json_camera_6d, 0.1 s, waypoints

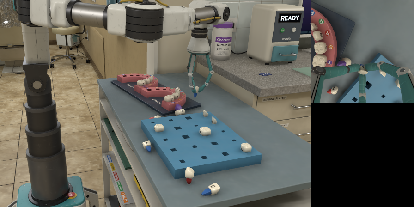R 159 -55 1257, -1 93 36, 46 33 -83, 11, tips 0 -11 199, 10 6 199, -11 7 199. Base. Camera 527, 2 -93 -37
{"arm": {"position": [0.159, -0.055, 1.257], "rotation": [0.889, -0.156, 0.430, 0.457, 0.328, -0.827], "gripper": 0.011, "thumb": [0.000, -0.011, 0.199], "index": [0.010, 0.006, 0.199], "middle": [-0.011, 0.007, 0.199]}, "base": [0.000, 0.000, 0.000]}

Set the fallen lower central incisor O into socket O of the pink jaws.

{"arm": {"position": [0.126, -0.084, 1.329], "rotation": [0.864, -0.172, 0.473, 0.503, 0.330, -0.799], "gripper": 0.000, "thumb": [0.000, 0.002, 0.194], "index": [-0.005, -0.003, 0.193], "middle": [0.005, -0.003, 0.192]}, "base": [0.000, -0.001, 0.000]}
